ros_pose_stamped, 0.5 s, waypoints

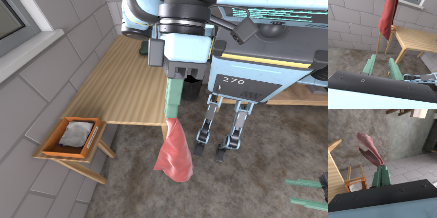R 561 -188 1287, 42 0 -91, 79 50 37, 1. L 515 157 1001, 13 -93 -35, -99 -14 -1, 37. Base. Camera 705 -124 1481, -56 -30 -77, -39 92 -8
right_pose: {position: {x: 0.5610, y: -0.1877, z: 1.2865}, orientation: {x: 0.490, y: 0.844, z: 0.108, w: 0.187}}
right_gripper: {position: 0.0014}
left_pose: {position: {x: 0.5150, y: 0.1568, z: 1.0008}, orientation: {x: 0.618, y: -0.540, z: 0.434, w: 0.373}}
left_gripper: {position: 0.0367}
base: {forward: 0.0000, left: 0.0000, turn_left: 0.000}

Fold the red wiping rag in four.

right_pose: {position: {x: 0.5623, y: -0.1877, z: 1.2861}, orientation: {x: 0.491, y: 0.844, z: 0.108, w: 0.186}}
right_gripper: {position: 0.0000}
left_pose: {position: {x: 0.5159, y: 0.1569, z: 1.0004}, orientation: {x: 0.618, y: -0.540, z: 0.434, w: 0.373}}
base: {forward: -0.0281, left: 0.0019, turn_left: -0.019}
